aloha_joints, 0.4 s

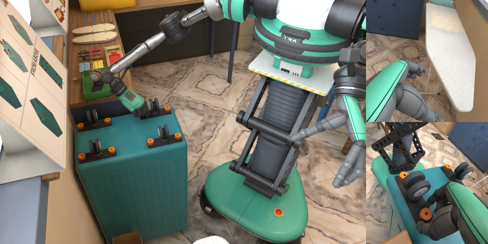R joints 17 56 -20 51 93 -96 -116, 287 -502 731, -25 -1 -97, -4 100 0, 18, tips 15 24 124, 15 71 126, 6 43 71, -9 40 63, -21 40 58. L joints 70 65 -57 135 -136 97 -34, 483 211 1109, 59 -40 -70, -36 -91 21, 96, tips 15 12 123, 21 -106 124, 4 -106 125, -13 -107 122, -28 -104 102. Torso joints 299. Base. Camera 944 232 1568, -58 -45 -68, -60 80 -2
[1.224, 1.142, -1.000, 2.360, -2.377, 1.687, -0.600, 1.00, 0.015, 0.012, 0.123, 0.021, -0.106, 0.124, 0.004, -0.106, 0.125, -0.013, -0.107, 0.122, -0.028, -0.104, 0.102, 0.294, 0.980, -0.356, 0.887, 1.619, -1.667, -2.020, 0.19, 0.015, 0.024, 0.124, 0.015, 0.071, 0.126, 0.006, 0.043, 0.071, -0.009, 0.040, 0.063, -0.021, 0.040, 0.058, 0.299, 0.000, 0.000, 0.000]

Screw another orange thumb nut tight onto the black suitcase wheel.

[1.224, 1.141, -1.000, 2.359, -2.377, 1.686, -0.601, 1.00, 0.015, 0.012, 0.123, 0.021, -0.106, 0.124, 0.004, -0.106, 0.125, -0.013, -0.107, 0.122, -0.028, -0.104, 0.102, 0.389, 0.956, -0.454, 0.879, 1.498, -1.751, -2.183, 0.09, 0.015, 0.031, 0.124, 0.015, 0.063, 0.125, 0.006, 0.043, 0.074, -0.010, 0.040, 0.066, -0.021, 0.039, 0.060, 0.299, 0.000, 0.000, 0.000]
